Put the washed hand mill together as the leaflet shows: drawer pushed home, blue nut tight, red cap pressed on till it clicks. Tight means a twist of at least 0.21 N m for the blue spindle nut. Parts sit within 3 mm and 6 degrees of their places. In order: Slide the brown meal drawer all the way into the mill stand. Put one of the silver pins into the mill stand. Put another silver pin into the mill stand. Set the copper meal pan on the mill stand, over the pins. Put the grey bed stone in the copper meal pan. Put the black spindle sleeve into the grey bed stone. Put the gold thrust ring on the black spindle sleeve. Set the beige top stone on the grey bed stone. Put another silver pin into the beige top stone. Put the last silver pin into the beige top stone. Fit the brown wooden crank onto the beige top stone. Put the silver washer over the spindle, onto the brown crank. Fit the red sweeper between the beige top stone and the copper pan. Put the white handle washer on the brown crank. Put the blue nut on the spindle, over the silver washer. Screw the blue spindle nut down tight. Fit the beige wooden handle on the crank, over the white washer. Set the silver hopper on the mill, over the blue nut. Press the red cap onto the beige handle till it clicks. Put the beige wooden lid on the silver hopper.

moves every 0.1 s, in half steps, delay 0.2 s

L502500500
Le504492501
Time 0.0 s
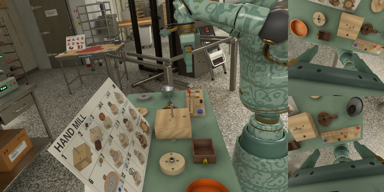C525 R546575522500600500512500599110e581525585 L535562439500600501513499599110e589528394

R502502500e500498500 Le504488501
Re500492502 L500500500e502486499
Re500488502 Le501486496
Re500486500 Le501484496
Re500486500 Le501484494
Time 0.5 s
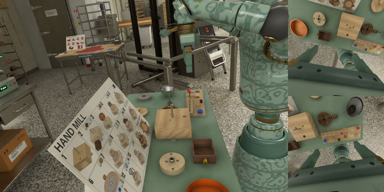C525 R546575522500600500512500599110e581525585 L534563439500600501513499599110e589526394

Re500484500 L502500500e503482495
Re502482500 Le503480495
R502500500e500484500 Le503482497
Re500486500 L502496500e501484496
R502498500e500490500 Le501488496
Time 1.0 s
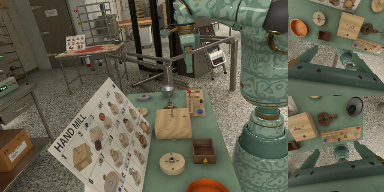C525 R546575522500600500512500599110e582521585 L535563439500600501513500599110e590522393

Re500490498
R502498500
hold
hold
hold
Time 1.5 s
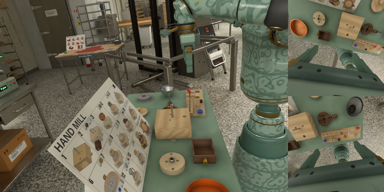C525 R546575522500600500512500599110e582518585 L535563439500600501513499599110e590519392

E499500
E484497
E457492
E428487
E414485
E421486
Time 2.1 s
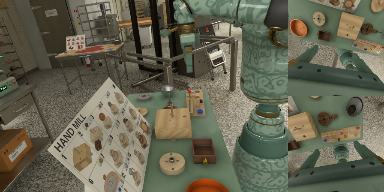C525 R546575522500600500512500599110e582518585 L535563439500600501513499599110e590519392

E448491
hold
hold
hold
hold
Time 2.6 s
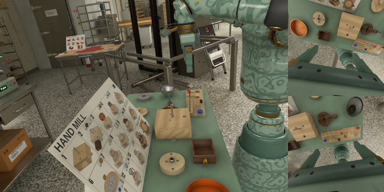C525 R546575522500600500512500599110e582518585 L535563439500600501513499599110e590519392

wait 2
R509504517500506500500 L501508492500508500460
R520510535500516500500 L503518483502516500460
R530516560500526500500 L504530475502526500460
R539520575500534500500 L505536469502534502472
R544524584500538500500 L506542463502540502500
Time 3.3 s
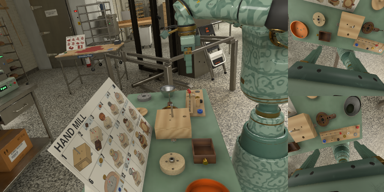C525 R548576525500600500517500598110e583518589 L535565437500600501518499598072e590521391

R549526587500538498500 L506544461502540500500
R549526589500538498500 L506544461502540500500
R547526588502538498500 L504544463504540501500
R545526588502538498500 L506544463504540501500
R547524588502540498500 L506544463502540502500
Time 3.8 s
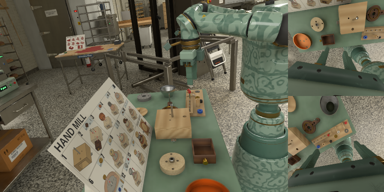C525 R558582546499600499548501588110e592522611 L536575428500600503550497586044e595530384

R547524588500540500500 L504544463502540502500
R547526588500538500500 L504544463502540502500
R545526588502538498500 L506544463502540502500
R545526588502538498500 L506544463503540504500
R547526588502538500500 L506544461503538504500
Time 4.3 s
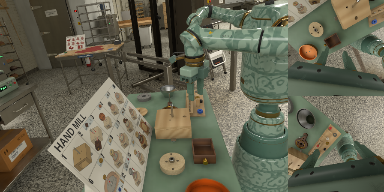C525 R570589569499600499575501566110e609528630 L537587418501600506578495563044e600539380

R547524588502538500500 L506542461503540504500
R542522582502536500500 L504542463503540504500
R538522573502534498500 L504544463505540503500
R527516554502524498500 L504544463505540503500
R518510538502516500500 L506548461503540504500
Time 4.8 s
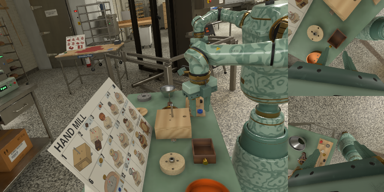C525 R581596591499600500593501537110e633537643 L538599408501600509595496531044e605544377

R509504519 L504560461503538504500
L504576465503536504500
L504590473503528504500
L503596483500520502500
L501582492500510502500e487512506
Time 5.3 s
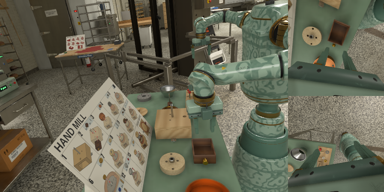C525 R586599600499600500597501525110e642541645 L538614398502599512600499496044e607548375

L502560498e489508506
L500532500e494504503
L502516502
hold
hold
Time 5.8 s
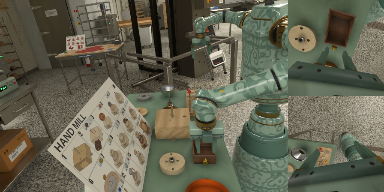C525 R586598600499600500597500525110e642541645 L539633396502599512599500487044e604551377

L500500500
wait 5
L497514496
L493530495500500502500
L493544495
L498550498
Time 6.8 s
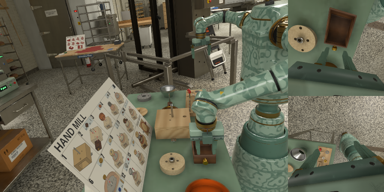C525 R586598600499600500597500525110e642542645 L538635396501599512599500487044e604552377

L500548500
L500542502
L501528504
L502516510
hold
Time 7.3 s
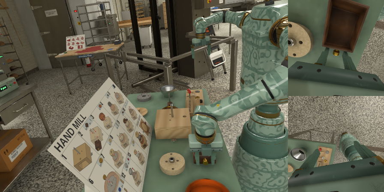C525 R586599600500600500597500525110e642542645 L537647395501599512599501487044e599556380

hold
hold
L502500500502500500465
hold
L500500500500500500500
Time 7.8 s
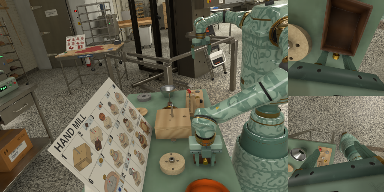C525 R586599600500600500597500525110e642542645 L537649396501599513599501487036e599557380

L500498500
hold
hold
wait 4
L502476500
L503450504500498500500
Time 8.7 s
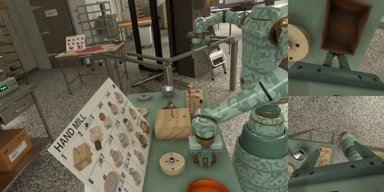C525 R586599600500600500597500525110e642542645 L537649396501599513599501487019e599557380

L507422515500490500500
L513408528500480500500
L521422541498470498500
L527452550498464498500
L527474554500460498500
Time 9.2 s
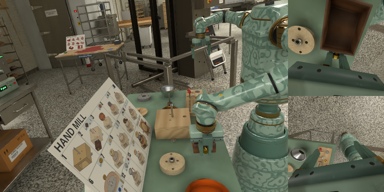C525 R586599600500600500597500525110e642542645 L539635399499599512600501494019e605552377

L528484556500460498500
L528486556500460498500
L530488556500460500500e500490500
L529488554500460500500
L527488554500462500500
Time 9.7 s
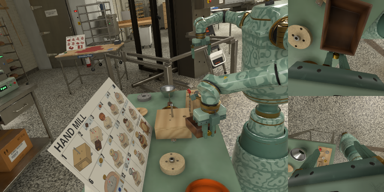C525 R586599600500600500597500525110e642541645 L547627414496600509595500532019e609550375

L527488554500462500500
L528486556500460500500
L529486556502458500500
L529488554502460500500
L529488554502460502500
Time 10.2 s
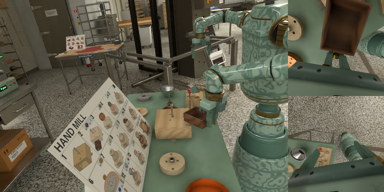C525 R586599600500600500597500525110e642541645 L553624427494600507579501561019e608549375

L528488556500460502500
L528488556502460502500
L528488556502460502500
L529488554502460502500
L529492554502460502500
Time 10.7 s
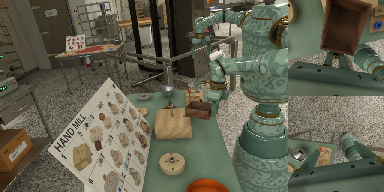C525 R586599600500600500597500525110e642541645 L561621441491599505552501585019e602549378

L527512554502460502500
L525538551502462502500
L520568535502474502500e459530533
L511586520502486502500e472540527
L507578507502494502500e486538516
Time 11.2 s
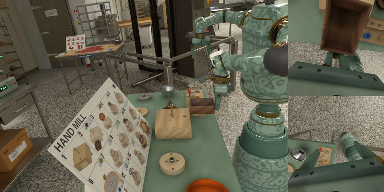C525 R586599600500600500597500525110e642541645 L568624455488599502519501598019e590550386

L504556501
L500528498
L500512498
L500504498
hold
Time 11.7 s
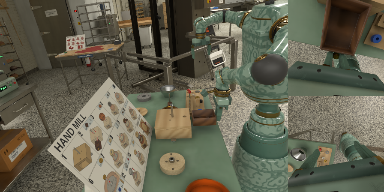C525 R586599600500600500597500525110e642541645 L569640458487599502513500599019e585558390

hold
hold
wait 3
L502512500
L502524500500500502500
L500530500
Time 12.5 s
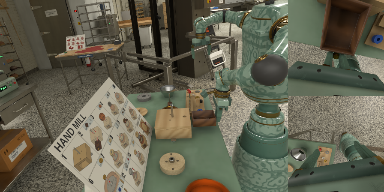C525 R586599600500600500597500525110e642541645 L569641458487599502513500599019e586558390

L496526501
L488516502500500502500
L482506503
L480500503
L482498503
